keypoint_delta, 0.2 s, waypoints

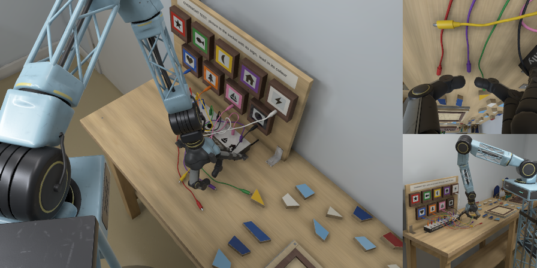R 34 1105 638, 29 94 -18, 65 -5 76, 17, tips 0 -21 158, 30 124 157, 0 19 160, -30 123 159. Base. Camera 1156, 0 80 60, 100 0 0

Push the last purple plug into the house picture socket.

R495525507502500500498500492t500500499i500500500m500500500r500503498 B500500500
